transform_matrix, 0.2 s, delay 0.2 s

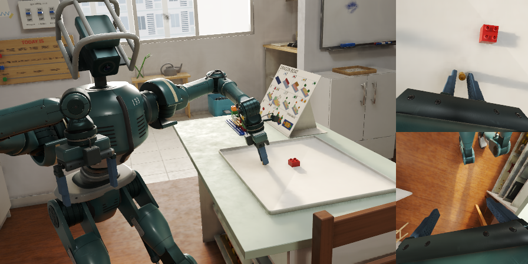R 343 -237 182, 0 0 -100, 0 100 0, 110. L 324 457 25, 15 19 -97, 79 -61 0, 25. Base. Camera 1091 -579 558, -70 65 -31, 69 72 -7
right matrix: -1.000 0.000 0.000 0.343 0.000 1.000 0.000 -0.237 0.000 0.000 -1.000 0.182; gripper: 0.110
left matrix: 0.589 0.795 0.147 0.324 0.771 -0.607 0.192 0.457 0.242 0.000 -0.970 0.025; gripper: 0.025
base: 0.000 0.000 0.000

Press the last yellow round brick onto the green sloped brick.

right matrix: -1.000 0.000 0.000 0.342 0.000 1.000 0.000 -0.237 0.000 0.000 -1.000 0.182
left matrix: 0.589 0.794 0.148 0.324 0.771 -0.607 0.192 0.457 0.242 0.001 -0.970 0.022; gripper: 0.000
